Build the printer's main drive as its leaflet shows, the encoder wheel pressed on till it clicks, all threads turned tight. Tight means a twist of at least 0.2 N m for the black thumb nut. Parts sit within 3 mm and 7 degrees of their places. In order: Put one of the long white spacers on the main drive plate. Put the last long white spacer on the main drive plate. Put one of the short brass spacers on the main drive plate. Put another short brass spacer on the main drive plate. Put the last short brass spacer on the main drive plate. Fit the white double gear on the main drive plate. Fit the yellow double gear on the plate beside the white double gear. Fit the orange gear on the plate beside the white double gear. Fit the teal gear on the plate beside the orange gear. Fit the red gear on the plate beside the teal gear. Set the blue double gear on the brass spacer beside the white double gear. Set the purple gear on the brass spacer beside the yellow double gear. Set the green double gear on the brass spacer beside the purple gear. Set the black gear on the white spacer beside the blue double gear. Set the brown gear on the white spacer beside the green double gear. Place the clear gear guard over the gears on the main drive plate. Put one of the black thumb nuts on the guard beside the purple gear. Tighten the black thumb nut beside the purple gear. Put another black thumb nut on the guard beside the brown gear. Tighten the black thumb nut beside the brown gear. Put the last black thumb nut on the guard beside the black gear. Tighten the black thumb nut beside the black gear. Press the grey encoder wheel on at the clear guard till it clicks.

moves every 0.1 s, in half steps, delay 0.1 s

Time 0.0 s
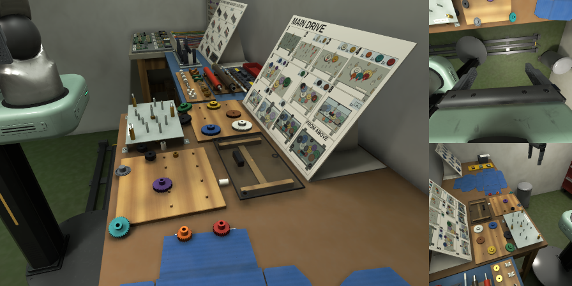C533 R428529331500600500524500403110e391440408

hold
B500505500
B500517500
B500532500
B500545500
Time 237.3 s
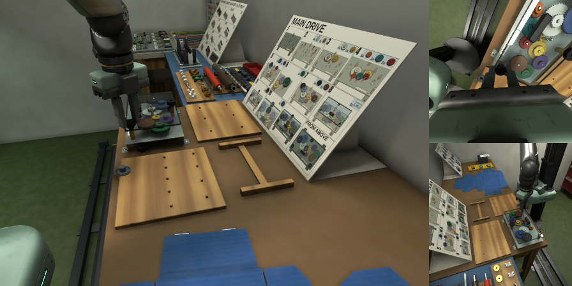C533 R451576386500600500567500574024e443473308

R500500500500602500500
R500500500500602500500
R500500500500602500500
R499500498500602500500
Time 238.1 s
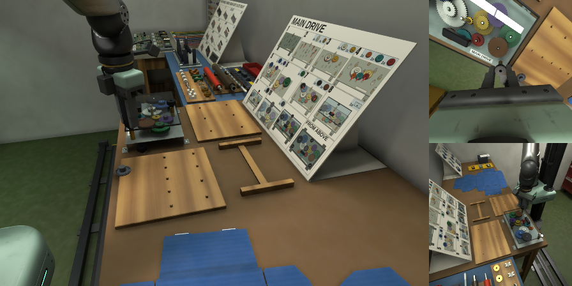C533 R451576386500600500567500426024e433471311

R498500501501602502500
R498500501501602502500
R498500501500602500500
R498500501500602500500
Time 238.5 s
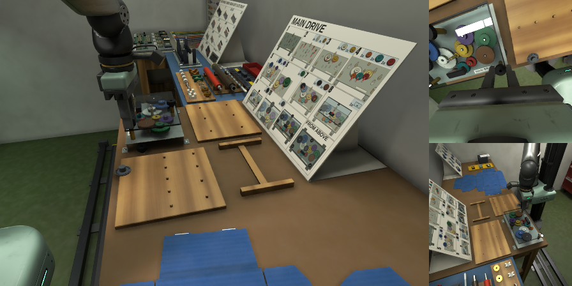C533 R451576386500600500495500400024e430471312

R498500501500604500500
R498500501500604500500
R498500501502606499500
R500500500500606500500
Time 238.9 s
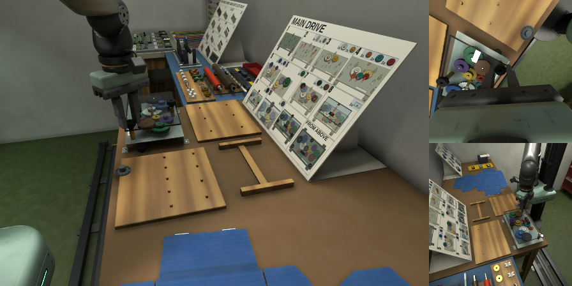C533 R451576386500600500427500431025e427470313

R500500500501606502500
R500500500500600500500
R499500498500576500500
R497500499500550500500
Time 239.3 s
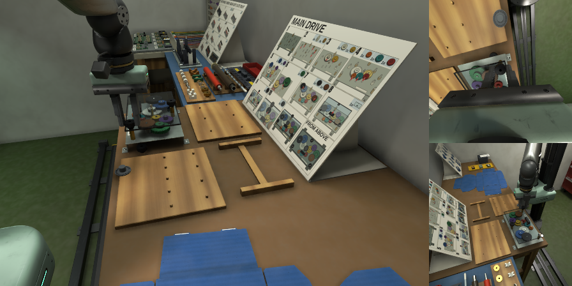C533 R451576386500600501400500492024e424470314

R497502499498536501500e475502512
R497502499498532501500e448506522
R498502501500532500500e436508528
R498502501500532500500e432512530
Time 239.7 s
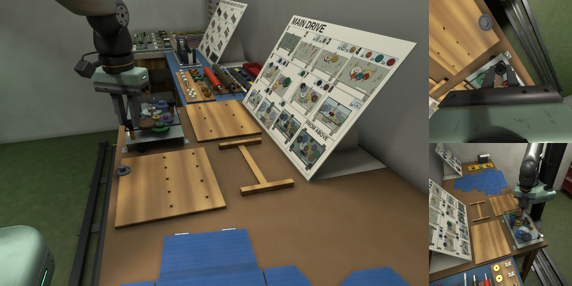C533 R451576386500600500405500531024e418471316

R498502501500526500500e442514527
R498500501500516500500
hold
hold
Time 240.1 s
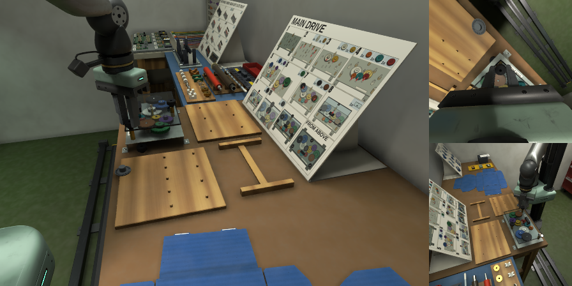C533 R451576386500600500411500546024e407473321

R498500501500504500510
R498500501500502500508
hold
hold
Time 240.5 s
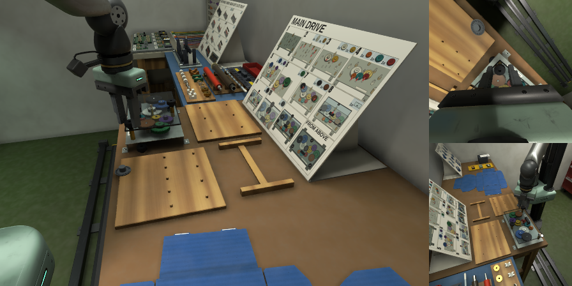C533 R450576386500600500412500548032e407473321

hold
hold
R501482497
R502464495504496498500e494488474
R508464483518480492500
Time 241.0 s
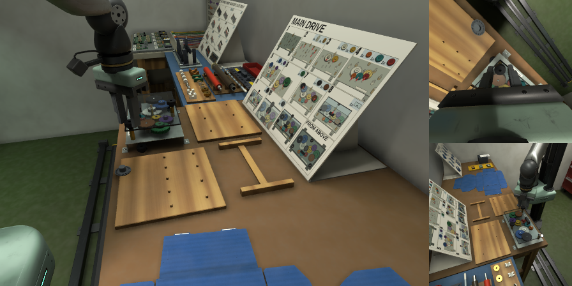C533 R451575386500600500412500548032e407472320

R511478473533466487500
R518498463544458486500
R516518464545456488500
R513522472538464491500
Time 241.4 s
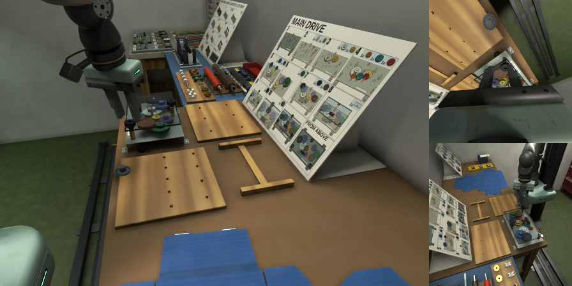C533 R453570381506597524404499527032e411465301

R510520480529474495500
R509522482523476498500
R509522481523476498500
R509524481524476500500
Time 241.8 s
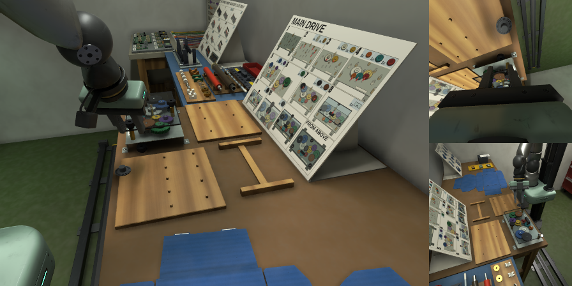C533 R456575375501588547400499504032e416463292

R509526482523478502500
R510526484525478502500
R508524485524478500500
R509520487521480501500
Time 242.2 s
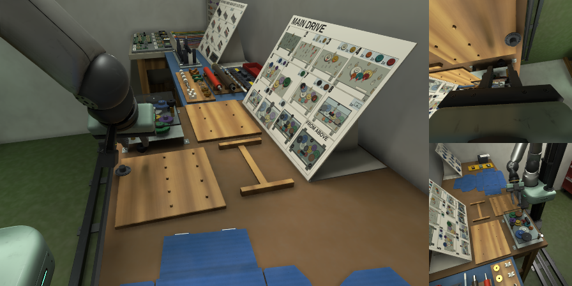C533 R457580371492580560401499489032e420465297

R507516490516484501500
R505508496
R499502498503498501500
hold
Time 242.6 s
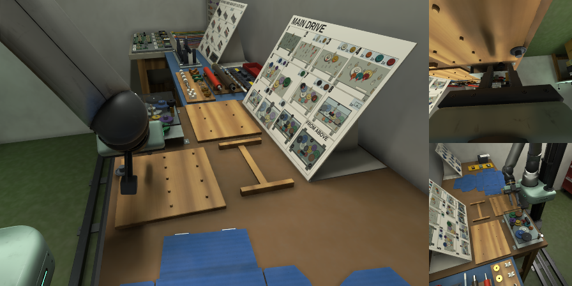C533 R459584369484571569403501476032e425467305

R500500500
R500500504
R496500515
R494502529
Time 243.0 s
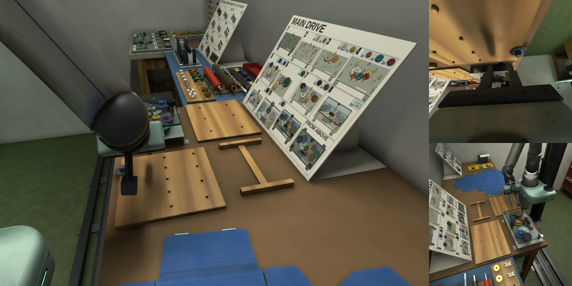C533 R459584369483570569403500476032e425467305

R491506546
R490512549
R492520535
R497528517
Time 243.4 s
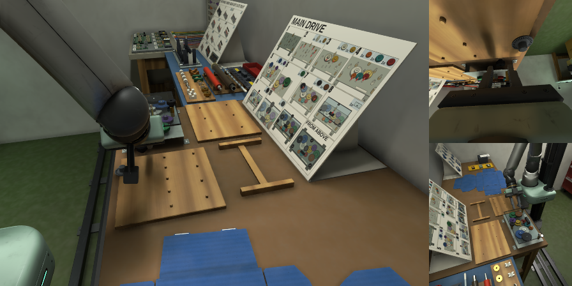C533 R457586378483570569403500476032e424469310

R499526507
R499520503
R498510505
R498504510
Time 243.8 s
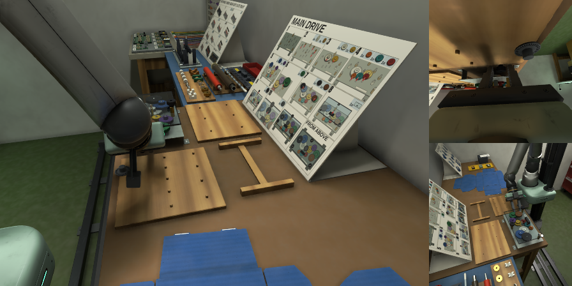C533 R456591380483570569403500476032e426472317

R498502510
R497502508
R496502506
R499502507
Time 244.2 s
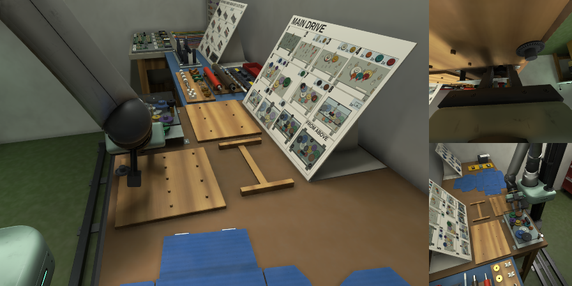C533 R456592382483570569403500476032e426473318

R501502506
R500502504
R497500504
R499500503
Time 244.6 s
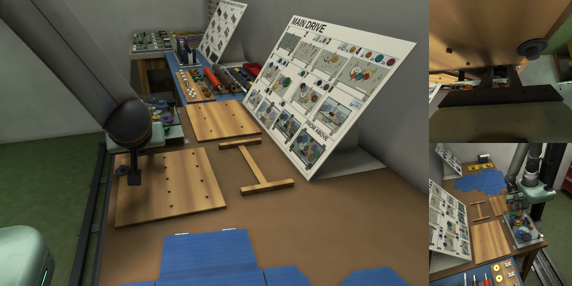C533 R456592383483570569403500476032e426473319

R501500502
R501500502500500500488
R500500500
hold
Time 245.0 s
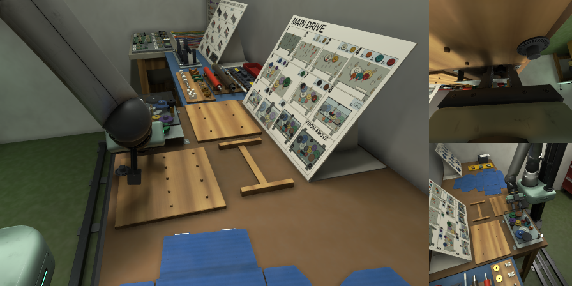C533 R456592384483570569403500476024e426473319

hold
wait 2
R501498497
R500498496
R501498493
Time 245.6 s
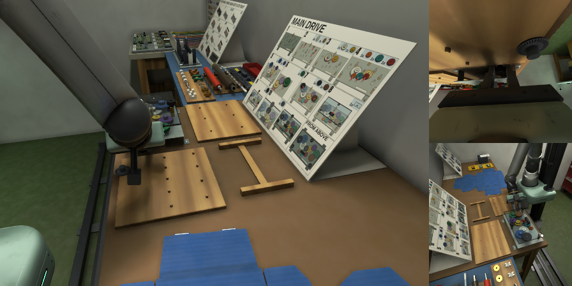C533 R456592384483570569403500476024e426473319

R504498489
R503496488
R501494488
R501492488
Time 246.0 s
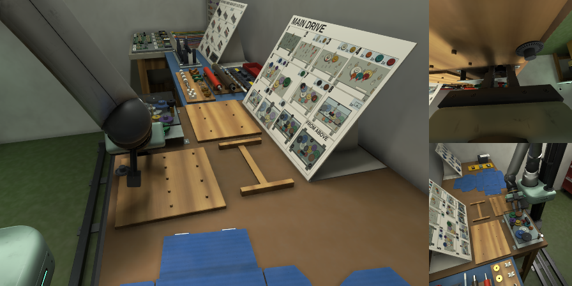C533 R456591382483570569403500476024e426472318

R504490489
R502482490
R503472492
R502450495
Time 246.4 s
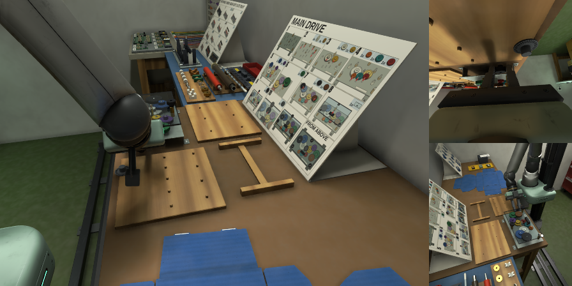C533 R457588379483570569403500476025e426471314

R500430500
R497418504500498500500
R494420516500496500500
R486444546500488500500
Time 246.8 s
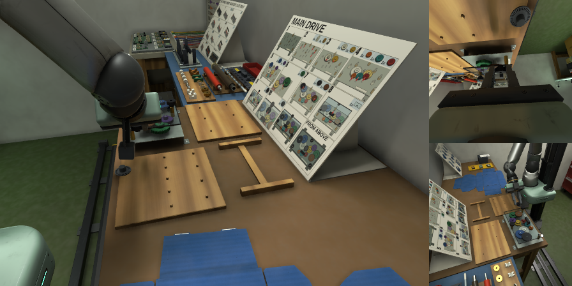C533 R457572379483570569403500475024e422465299

R476474580498478501500
R470496596498474501500
R470504596502474499500
R470508596502474499500e505532586
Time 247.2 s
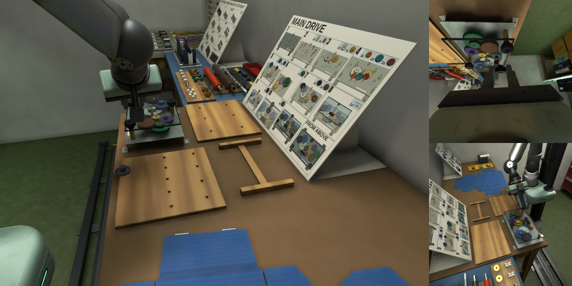C533 R451567397472571564408500460024e421467305

R471510598501474502500e503538587
R470508596501474502500e505542582
R472506595502476499500
R473506588502478499500
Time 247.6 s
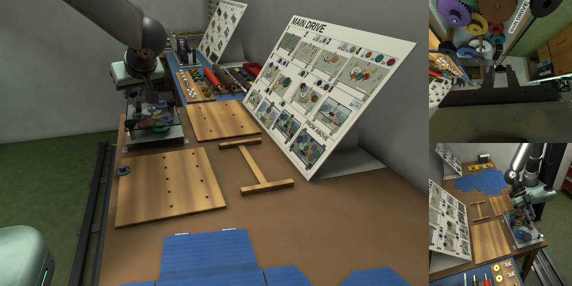C533 R445569415460571558417499444024e422475324

R475506578503478501500
R482506557501484502500
R490502536500492500500
R497500517502496499500
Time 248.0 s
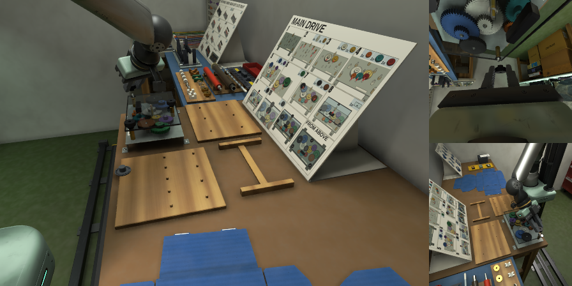C533 R440571433451571551427500431024e424484337

hold
hold
hold
R500508500
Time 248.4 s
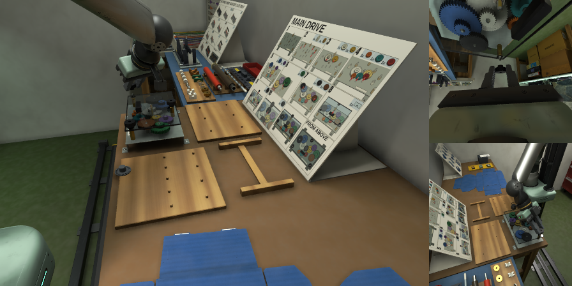C533 R439571435451570551428500430024e425486338

R499516498
R499516498
R500512500
R498512501
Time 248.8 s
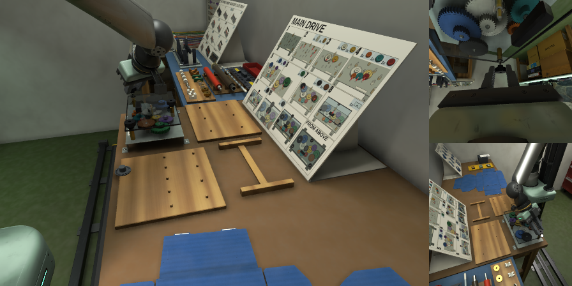C533 R439573434451570551428500430024e425486339

R498512501
hold
hold
hold
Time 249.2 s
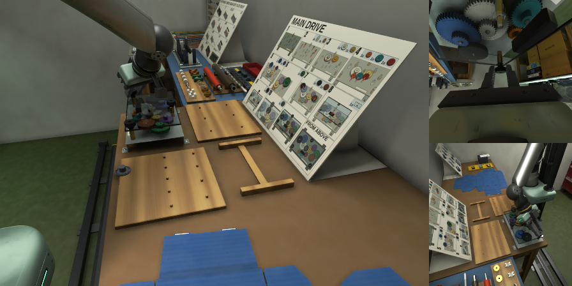C533 R439575435451570551428500430024e425487340

R502498499500500500510
hold
hold
hold
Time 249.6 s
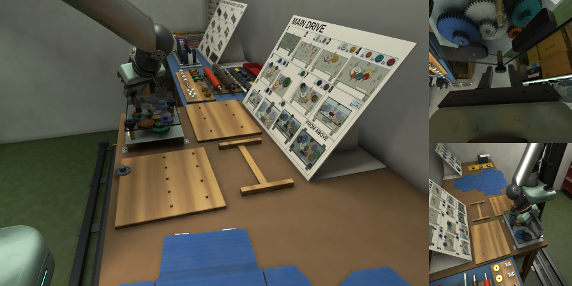C533 R439575434451571551428500431034e425487340

R498502501499498498500
R498500501495488494500
R500500500488476488500
R500500500484458479500e490532536
R500500500481442469500
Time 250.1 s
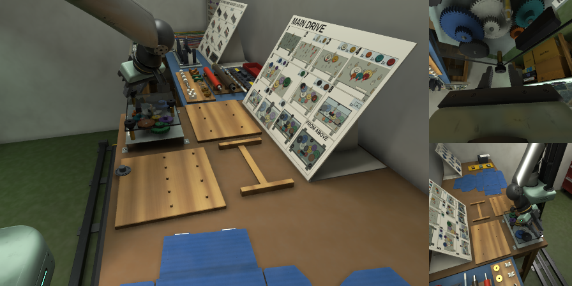C533 R439575435450575543435500424034e425489342

R498500501481434460500
R499502498484432457500
R497502499490430456500
R502502499496430453500
